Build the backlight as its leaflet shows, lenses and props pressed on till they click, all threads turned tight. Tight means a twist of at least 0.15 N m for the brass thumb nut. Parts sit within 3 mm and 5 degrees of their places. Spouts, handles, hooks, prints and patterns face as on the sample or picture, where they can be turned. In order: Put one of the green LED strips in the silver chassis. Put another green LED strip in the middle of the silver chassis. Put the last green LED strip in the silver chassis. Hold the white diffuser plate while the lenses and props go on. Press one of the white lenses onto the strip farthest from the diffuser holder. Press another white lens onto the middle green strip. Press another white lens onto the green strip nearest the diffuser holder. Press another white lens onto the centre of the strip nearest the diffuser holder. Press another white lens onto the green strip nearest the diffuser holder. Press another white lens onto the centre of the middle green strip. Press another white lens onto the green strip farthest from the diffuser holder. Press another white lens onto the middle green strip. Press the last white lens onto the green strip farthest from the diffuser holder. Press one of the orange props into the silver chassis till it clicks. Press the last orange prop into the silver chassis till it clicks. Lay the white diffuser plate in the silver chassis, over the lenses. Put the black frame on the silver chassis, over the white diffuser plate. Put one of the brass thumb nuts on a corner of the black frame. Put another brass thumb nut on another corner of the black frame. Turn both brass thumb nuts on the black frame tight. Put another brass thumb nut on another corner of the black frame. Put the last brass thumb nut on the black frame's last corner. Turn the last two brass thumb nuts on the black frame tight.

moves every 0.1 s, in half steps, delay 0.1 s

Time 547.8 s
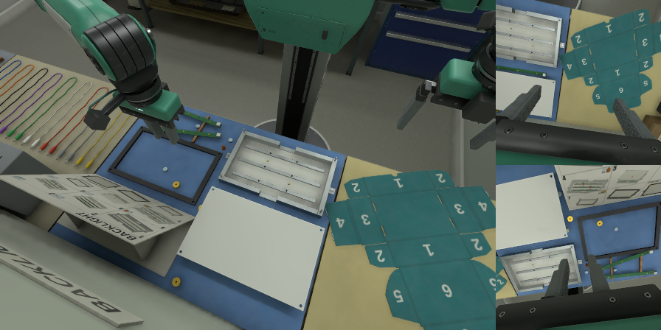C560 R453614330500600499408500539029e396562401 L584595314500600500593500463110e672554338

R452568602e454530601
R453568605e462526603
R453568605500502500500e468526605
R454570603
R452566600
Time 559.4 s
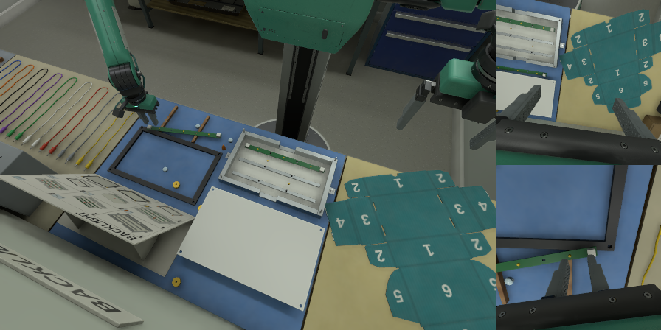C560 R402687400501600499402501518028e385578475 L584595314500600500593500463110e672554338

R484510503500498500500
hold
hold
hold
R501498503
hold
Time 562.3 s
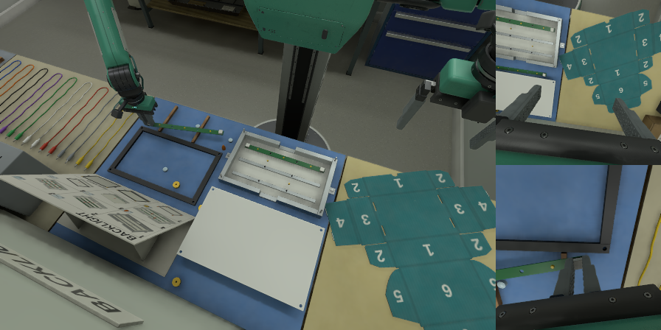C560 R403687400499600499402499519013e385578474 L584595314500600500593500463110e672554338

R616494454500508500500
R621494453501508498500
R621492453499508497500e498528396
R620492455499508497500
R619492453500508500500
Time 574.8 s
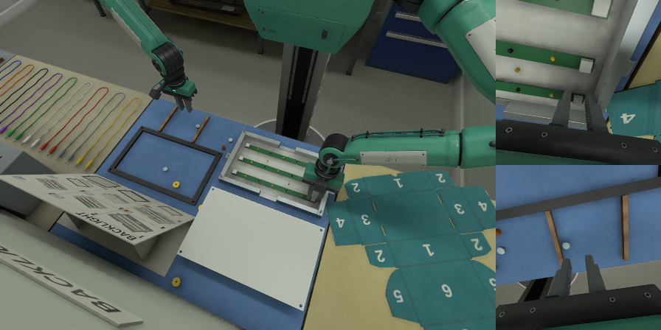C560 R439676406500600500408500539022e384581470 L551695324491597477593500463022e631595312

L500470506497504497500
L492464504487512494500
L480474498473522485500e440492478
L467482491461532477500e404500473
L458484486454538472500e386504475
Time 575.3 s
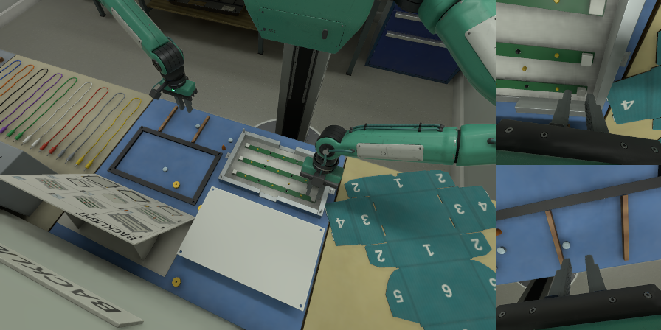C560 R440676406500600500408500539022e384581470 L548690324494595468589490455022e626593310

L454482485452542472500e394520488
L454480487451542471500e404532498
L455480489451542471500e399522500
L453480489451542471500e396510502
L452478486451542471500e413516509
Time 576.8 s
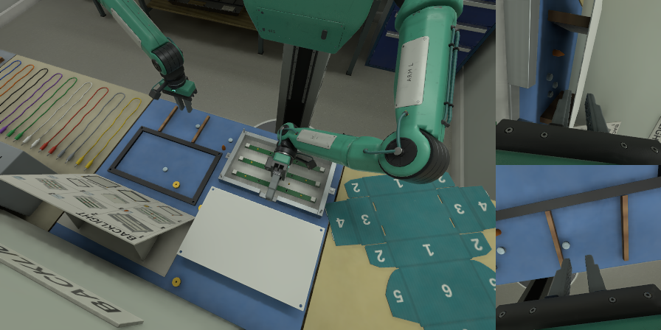C560 R439676406500600500408500539022e384581470 L512678317463517409493402484022e582612313

hold
L502498501
L501500492e508504501
L496502480501498503500e525512502
L493504470e534520505
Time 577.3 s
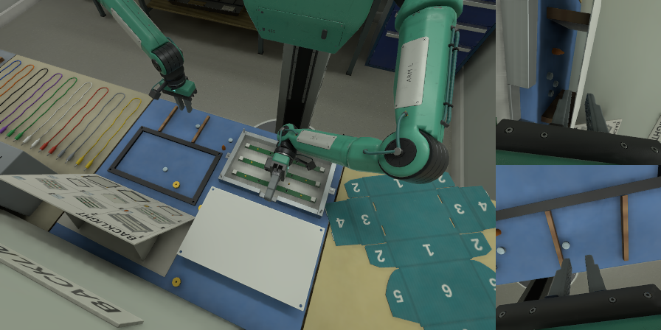C560 R439676406500600500408500539022e384581470 L512678316462517409493401485022e582612314

L491506470e534520505
L491504470e532520506
L488504473e529520507
L492502479e523516508
L499500491
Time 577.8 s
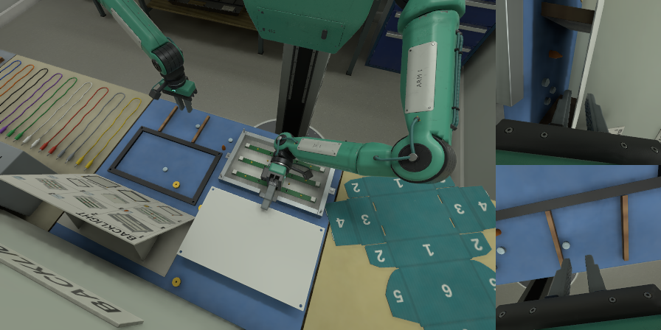C560 R439676406500600500408500539022e384581470 L509680308463517408494401484022e591617315

hold
L502498501
L502498501499500502478
hold
hold
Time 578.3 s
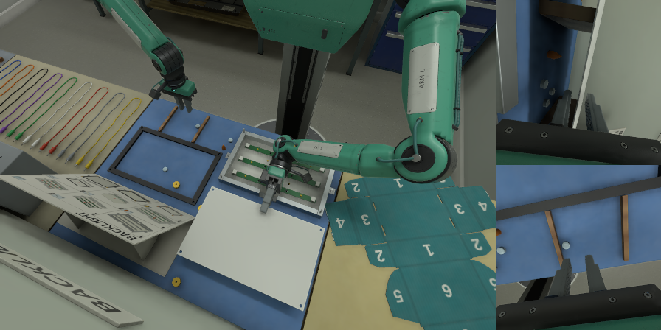C560 R439676406500600500408500539022e384581470 L508680307463517409494401484014e592618316

hold
hold
hold
L502486501497500501500e512506502
L506466500490500505500e528514505
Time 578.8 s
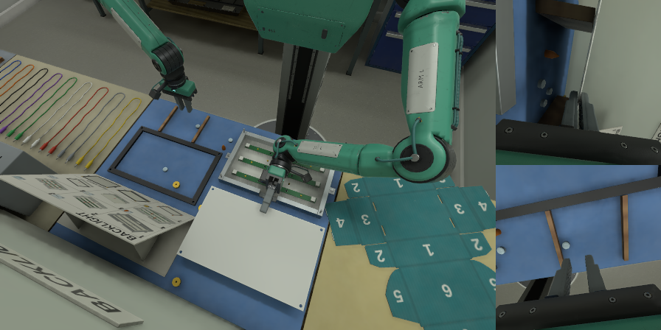C560 R439676406500600500408500539022e384581469 L508679307463514408495401487004e592619316

L520450498485500508500e550516508
L542442495483500507500e573514509
L571456488487500506500e594504508
L596478483e603490507
L607490481e615488515
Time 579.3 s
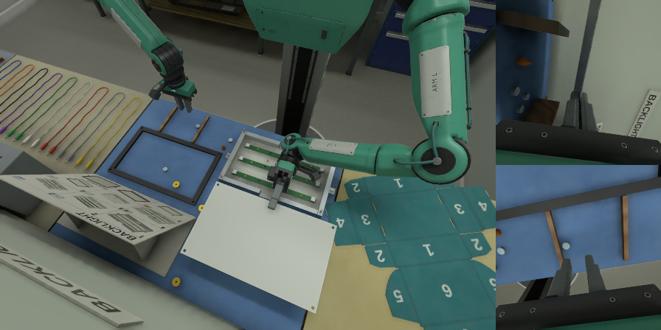C560 R439676406500600500408500539022e384581470 L516669305462500407500400500001e607622318

L607494481e612480518
L610496479e602470517
L608494479e592460515
L607494481e589456519
L607494481e585456524
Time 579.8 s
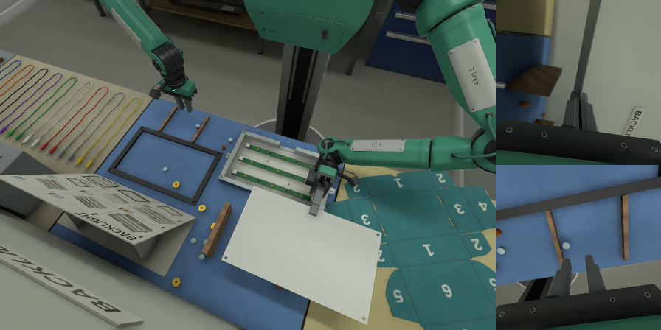C560 R440676406500600500408500539022e384581470 L544667300462500407501400500001e635615321

L608494479
L607496481e590466546
L607494481498498499500
L609494481
L607494481
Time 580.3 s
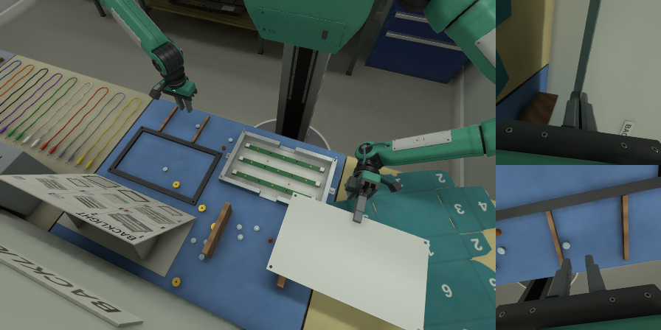C560 R440676406500600500408500539022e384581470 L572666294462500407501400500001e659603331

L607494481497498501500
L606494480
L606494480
L605494482
L600494483
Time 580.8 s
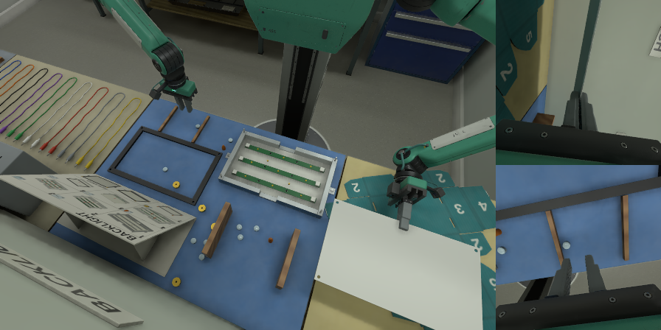C560 R440676406500600500408500539022e384581470 L600665289462499407501400501001e676591344

L583494485
L560494490
L532496494
hold
hold
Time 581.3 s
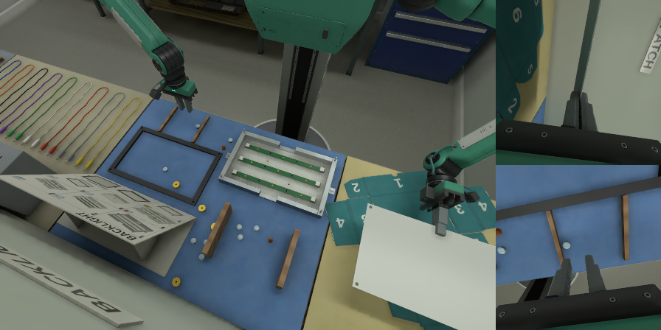C560 R440676406500600500408500539022e384581470 L619664285463499407501400501001e683585353

hold
hold
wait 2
L499496504
hold
hold
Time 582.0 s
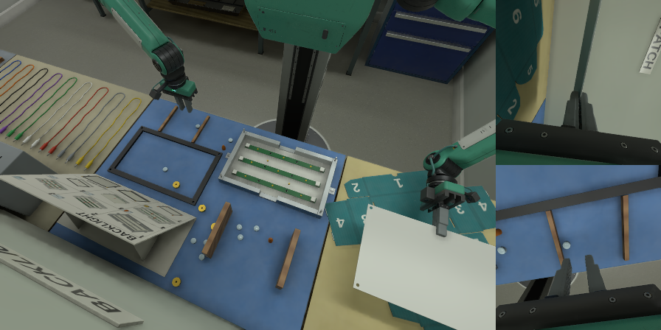C560 R440676406500600500408500539022e384581470 L619664285463499407501400501001e683585353

hold
R502484501500506500507
R502472501500518500500
R504488499500538500500
R509514499500558500500e496506480
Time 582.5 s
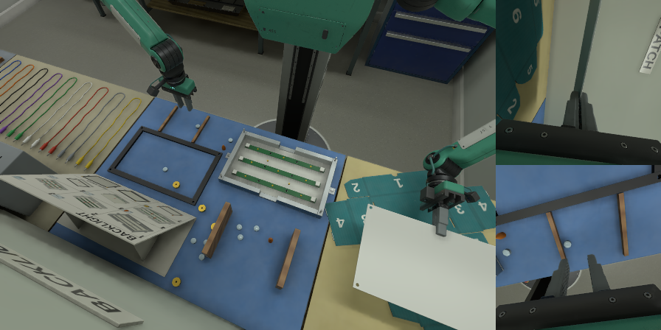C560 R440673406500600500412500547029e384580470 L619664285463499407501400501001e683585353

R511530499500570500500 L499498502
R509532497500576500500
R511534499500578500500
R511534497500578500500
R511534497500578500500
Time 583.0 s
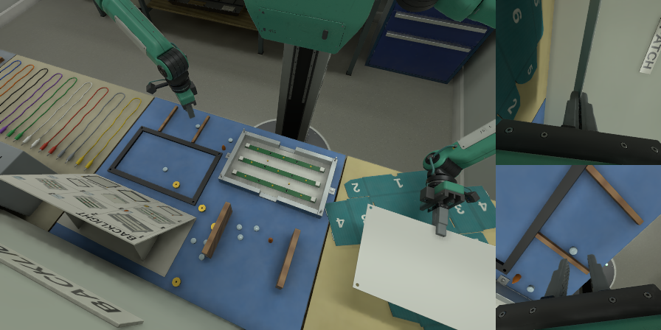C560 R443681405500600500459500591029e384584465 L619664285463499407501400501001e683585353

R509532497497578501500
R511532497497578501500e503524478
R511532497500574500500e501522477
R507534498500558500500e502522480
R504534499500540500500
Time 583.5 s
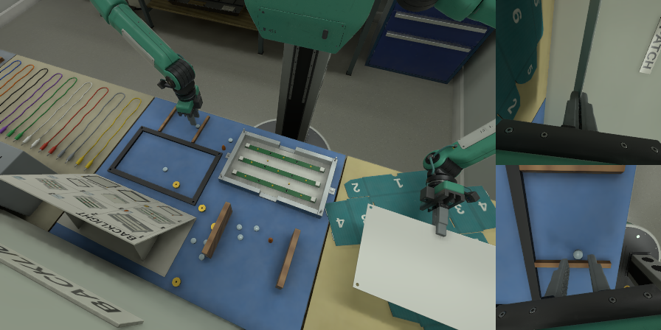C560 R445690404500600500526500597029e384591459 L619664286463499407501400501001e683585353

R502522501500520500500
hold
hold
R499498502498500499500
hold
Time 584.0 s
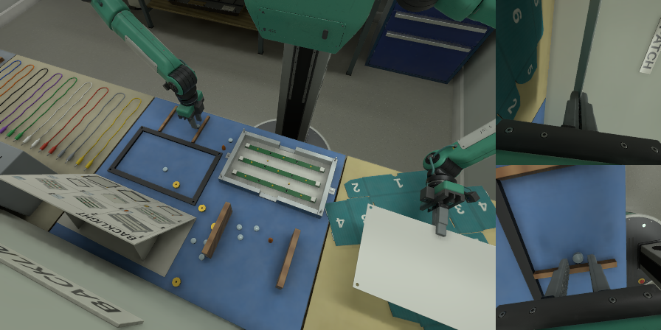C560 R446694404500600500538500592029e385594457 L619664286463499407501400501001e683585353

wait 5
R499500502
hold
hold
hold
R499510502
R499520502
R499524502
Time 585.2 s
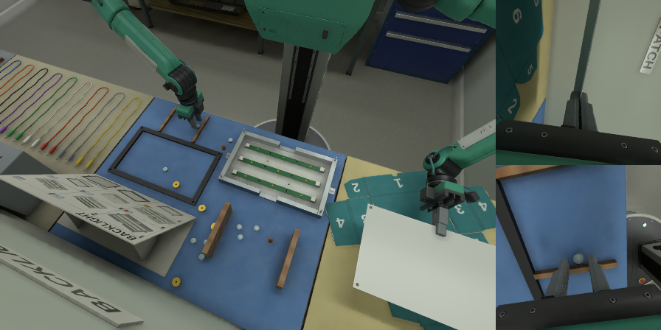C560 R446695404500600499538500592029e385594458 L619664285463499407501400501001e683585353

R499520502499502502500
R499512502
R499502502500500500500
R499500502
R499500502500500500471
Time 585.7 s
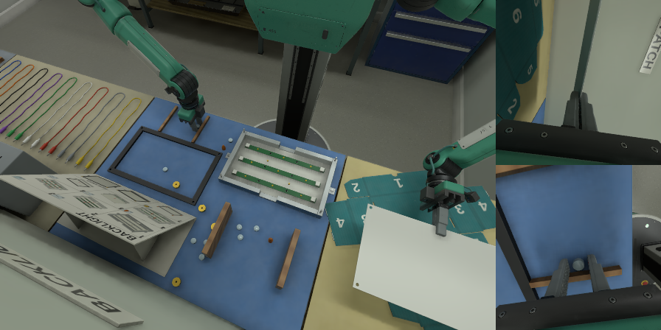C560 R446699404500600500539501592029e385596456 L619664285463499407501400501001e683585353

hold
hold
hold
hold
hold
R501478503
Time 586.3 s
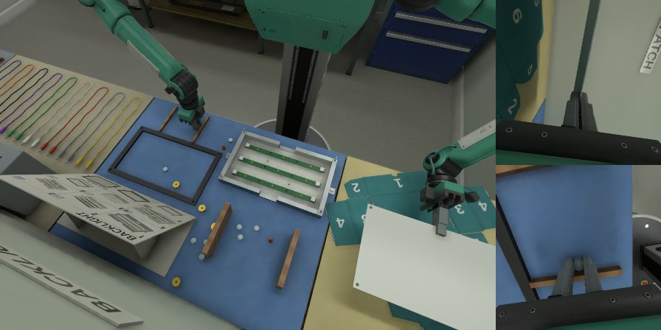C560 R445699404500600500539500592016e385596456 L619664285463499407501400501001e683585353

R502458501
R504448499500498500500
R511450497500492500500
R535462484500478500500
R561478469500464500500e503522427
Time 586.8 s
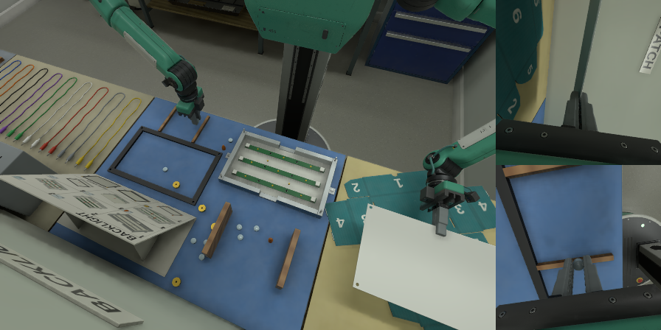C560 R447688403500600500535501594016e385592458 L619664286463499407501400501001e683585353

R586492457500450500500e514542387
R601498449500442500500e525550365
R608500447500438500500e542552354
R610500446500436500500
R610500446500434500500
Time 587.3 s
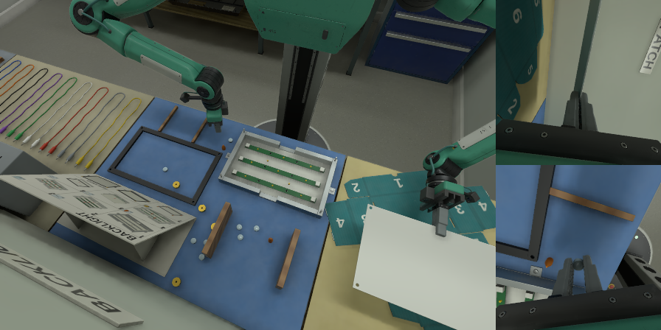C560 R472687390499600500487500599016e390603430 L619664285463499407501400501001e683585353

R610500448500436500500
R607500449501438498500
R600502451499442497500e582508386
R578506462499454497500
R552510475498468499500
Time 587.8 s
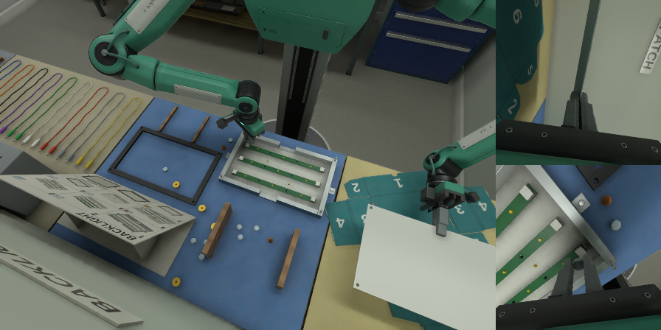C560 R500687376500600500436500577016e409610395 L619664285463499407501400501001e683585353

R525508489498484499500
R507502498
hold
R497498501500500500500
hold
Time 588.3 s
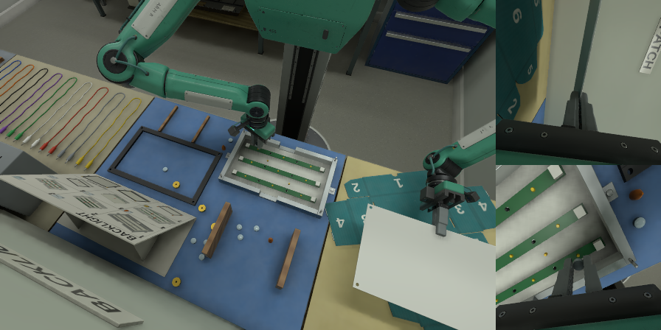C560 R505689373500600499428501570016e416611388 L619664286463499407501400501001e683585353

R499500502
hold
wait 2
R497498503
hold
R499500504
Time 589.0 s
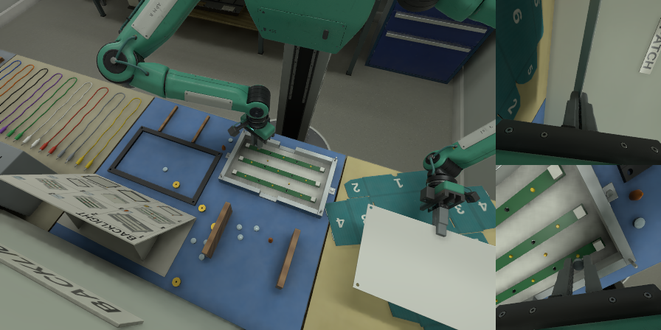C560 R505689373500600499428500570016e416611388 L619664285463499407501400501001e683585353

hold
hold
R502512501
R504524501501500498500
R501526503
